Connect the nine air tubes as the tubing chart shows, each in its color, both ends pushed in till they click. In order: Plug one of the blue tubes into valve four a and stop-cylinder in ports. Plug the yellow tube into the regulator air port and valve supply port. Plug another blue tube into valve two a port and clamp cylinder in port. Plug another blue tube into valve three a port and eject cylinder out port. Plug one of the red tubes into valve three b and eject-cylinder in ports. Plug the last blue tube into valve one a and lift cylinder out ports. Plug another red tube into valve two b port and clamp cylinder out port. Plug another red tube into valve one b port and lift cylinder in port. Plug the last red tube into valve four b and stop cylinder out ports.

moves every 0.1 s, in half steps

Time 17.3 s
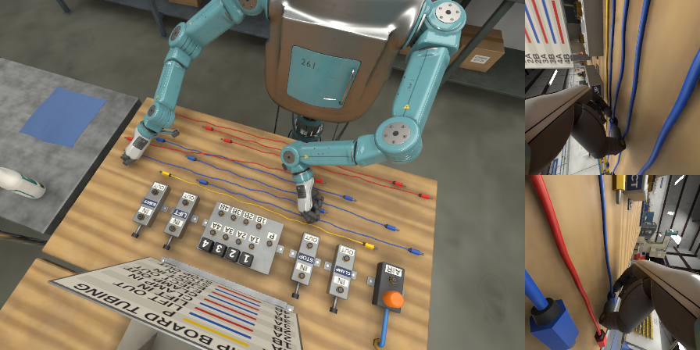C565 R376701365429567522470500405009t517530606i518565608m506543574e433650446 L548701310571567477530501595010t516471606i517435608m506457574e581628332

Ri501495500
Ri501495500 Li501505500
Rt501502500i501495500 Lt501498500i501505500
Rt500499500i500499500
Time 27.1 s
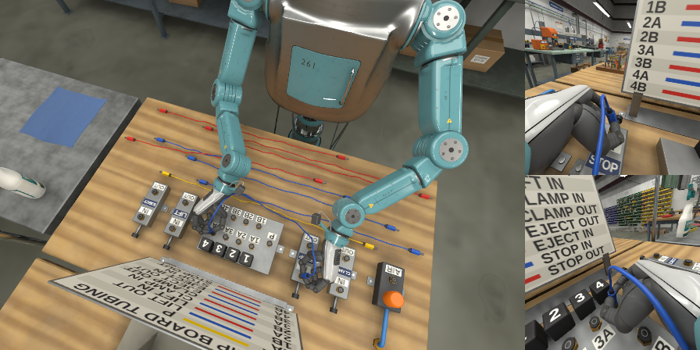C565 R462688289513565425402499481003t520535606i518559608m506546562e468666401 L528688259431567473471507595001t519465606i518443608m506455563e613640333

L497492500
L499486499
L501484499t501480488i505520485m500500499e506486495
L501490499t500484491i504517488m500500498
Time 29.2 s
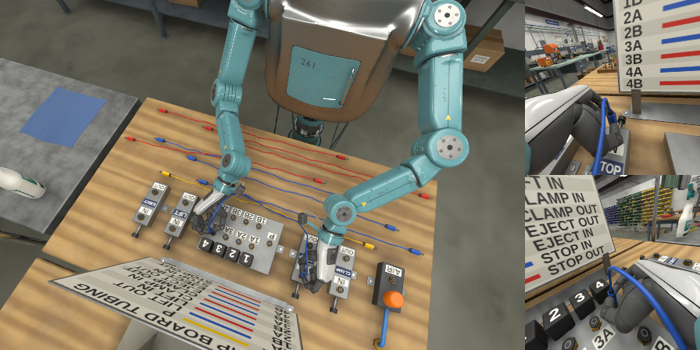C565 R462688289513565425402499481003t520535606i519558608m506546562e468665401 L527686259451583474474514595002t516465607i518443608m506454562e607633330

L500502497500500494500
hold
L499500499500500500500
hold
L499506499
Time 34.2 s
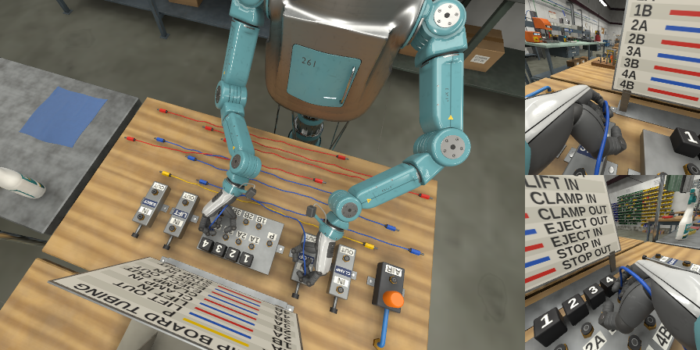C565 R469686288513569429402499481011t517528607i518566607m506543574e472664396 L523684265430568480474501596011t517472606i518435607m506457573e611638332

R499532499503500492500 L503534497
R499516499500500492500 L501520499508500503500i496497501m500498503
R493498498497502494500m499501502e490502507 L502502496507500505500
R487482498496502496500i497501501e484496504 L503486492504500504500
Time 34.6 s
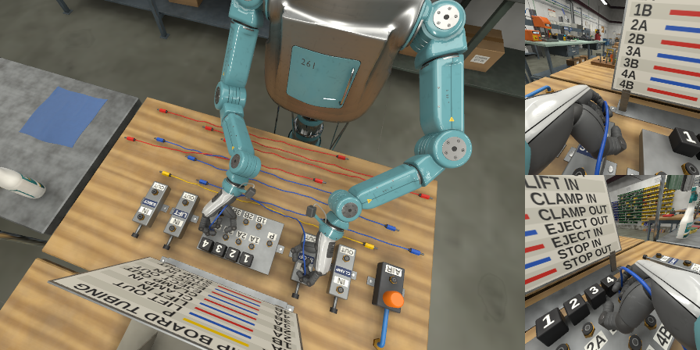C565 R469685288514569429402500481012t517528607i517567608m506544575e472664397 L522684265429568481474499596012t517472606i517434608m507456575e613637331

R476474497e480490502 L508478479i497498501
R469476501i498499500m500500499e470486503 L513476472500500503500
R471478518i500498499e465494515 L517482477i499502499m500501499
R476472536500498500500 L525484486i500502498
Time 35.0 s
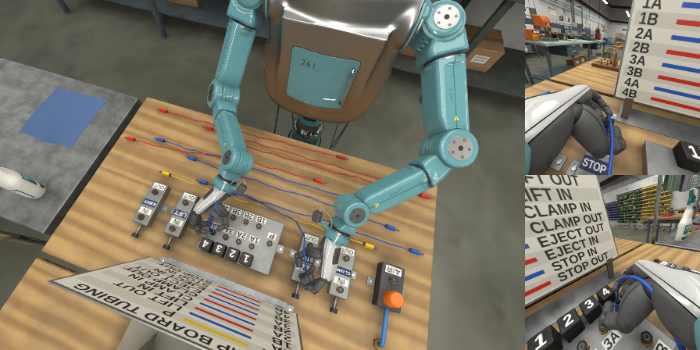C565 R464680289515568428402501481013t517528607i517567609m506544575e466662398 L525680261429567481474498596013t517472606i517432609m506455576e614634330

R479458549505494506500 L543476499m500501498e543478496
R483444553513488515500 L556464511502500496500
R485436540523482525500 L550448514505500482500i500501500
R483434526531476534500 L538436512509502465500
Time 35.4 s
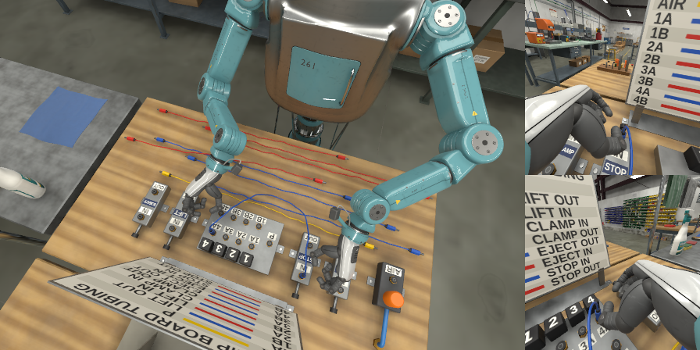C565 R460669299513575435404493473013t517528607i517566608m506544575e457661402 L535672262432571482473499596012t517472606i517433607m506456574e624628329

R475448526534472537500 L533438513512504454500
R464464535534470537500e443454503 L539450519512504448500
R455480546535470538500e438458518 L551470526512504448500
R451492553535472538500e441462530 L562486530512502448500
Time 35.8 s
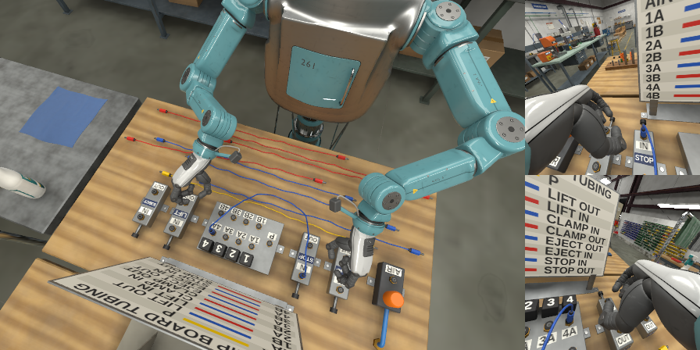C565 R453661307500591458416477451012t517528607i517566608m506544575e446651402 L544662266460591490475500597012t517472606i517434608m506456574e624614326

R451500556534472537500 L569498532512502448500
R451500556532472538500 L569500532512504448500
R452506554534470537500 L566506531512504448500e494472497
R454512553534470537500 L561514528511502450500e485478495
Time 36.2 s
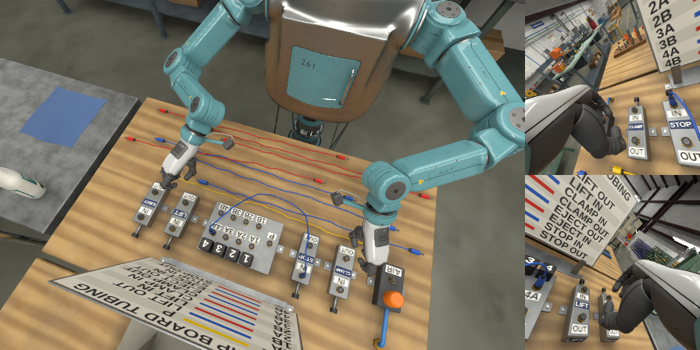C565 R441662320481596479436471428012t517528607i517566608m506544575e435644411 L561662273496600498477501597012t517472606i517434608m506456574e625607326

R458524546534472537500 L554526524511502450500
R463540539535472538500 L547540522512502448500
R469552534535472538500 L542554519512502448500
R472560531532472538500 L537564517511502450500
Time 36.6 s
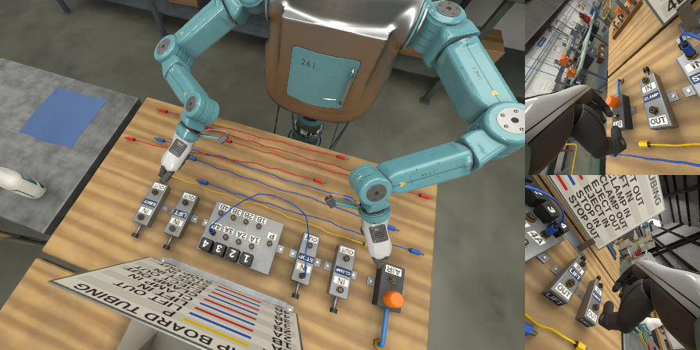C565 R432669329457590496461477411012t517528607i517566608m506544575e429640418 L573670278533594506479501598012t517472606i517434608m506456574e619608325

R474566531532472538500 L535568517511504450500
R474568531534472537500 L533570516511504450500
R473570530534472537500 L532572514511502452500e440540503
R475570529531474534500 L529570514509502459500e442542504
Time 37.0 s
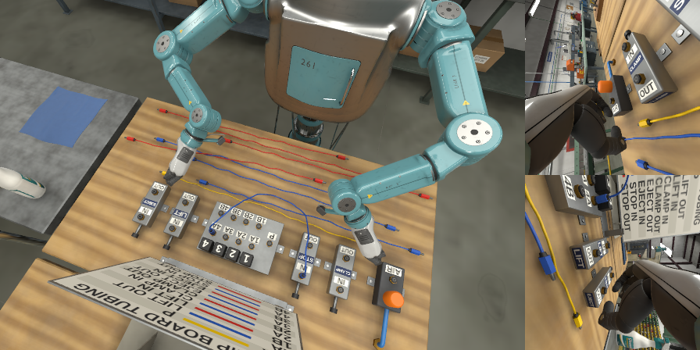C565 R426683336433574504485493401012t517528607i517566608m506544575e428640423 L581684282564576512481500598012t517472606i517434608m506456574e607615325

R485562519519484521500 L517558509507502475500
R494548508508494509500 L507544505502500490500
R500528503 L503524500
R500510500 L500510500
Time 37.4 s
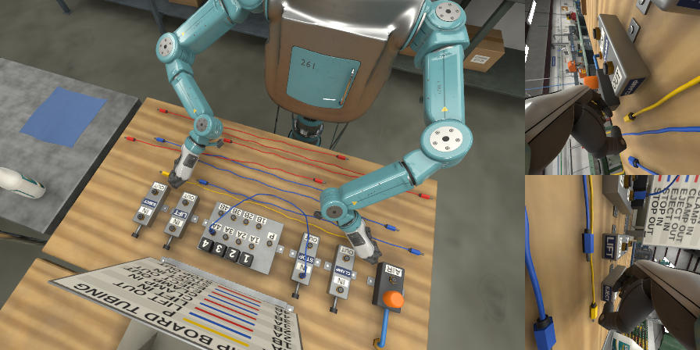C565 R423692339425566506493501400012t517528607i517566608m506544575e429643424 L584693283573567514481500598012t517472606i517434608m506456574e601622326

hold
hold
L500512500500502500500
L500526500
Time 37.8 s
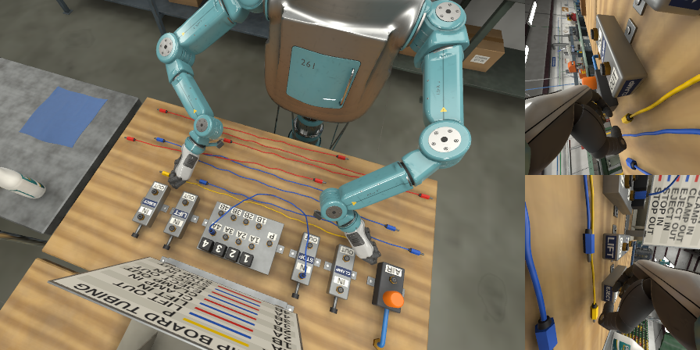C565 R423693339426567506493501400012t517528607i517566608m506544575e429643424 L584695283573567513482500598012t517472606i517434608m506456574e601622326

L500534500
L500532500
L500528500
L500520500
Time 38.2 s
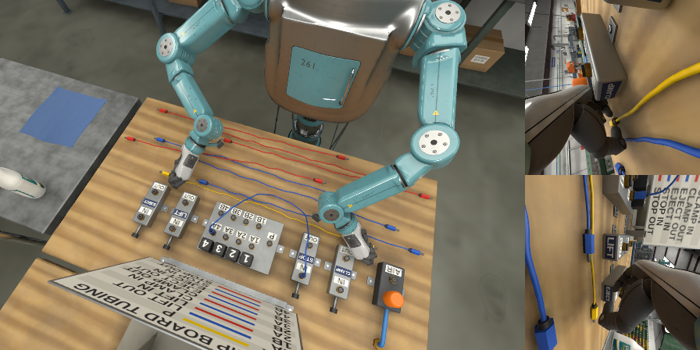C565 R423693339426567506493500400012t517528607i517566608m506544575e429643424 L584701283573567513482500598012t517472606i517434608m506456574e599627327

L500512500
hold
hold
L500504500t501498501i500502501
Lt501496501i501504501
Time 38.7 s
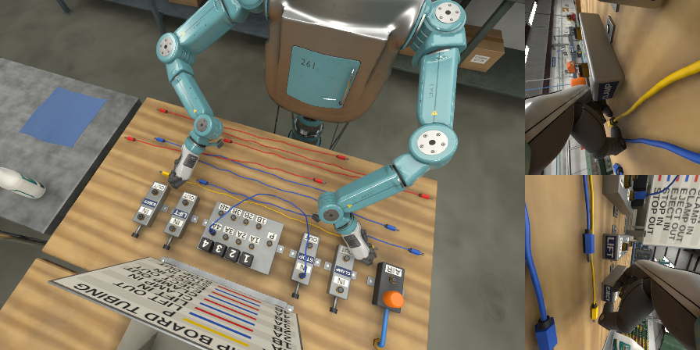C565 R423693339426567506493500400012t517528607i517566608m506544575e429643424 L584701283573567513482500598011t517472606i517434607m506456574e599627328

Li501505500
Lt501496500i501505500
L500504503i501505500
Li501505500
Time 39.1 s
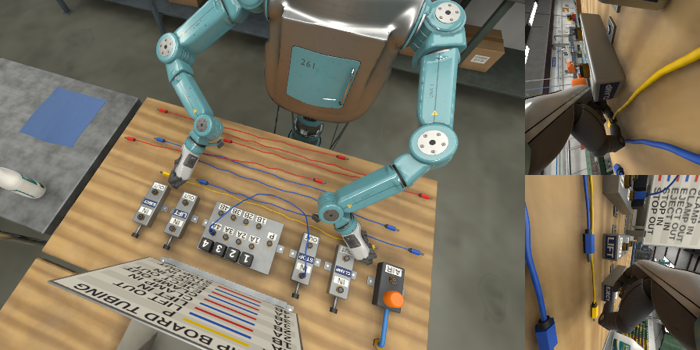C565 R423693339426567506493500400012t517528607i517566608m506544575e429643424 L584701283573567513482501598006t517468607i518438608m506456574e599627328

Lt500502499i500502499
Lt500498498i500504497m500500498
Lt501495497i501506496m500500497
Lt501493497i501506497m500500497
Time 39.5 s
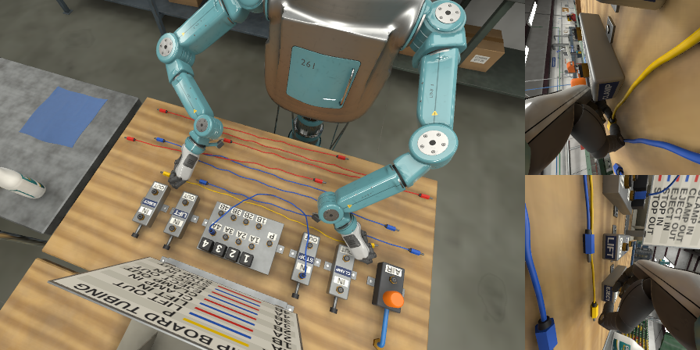C565 R423693339426567506493500400012t517528607i517566608m506544575e429643424 L584701283573567513482500598003t517467605i518441606m506456572e599627328

L500502500t501493498i501507498m500500497
Lm500500497
Lt501491496i502509496m500500497
L501494501t502484491i503516491m500500497
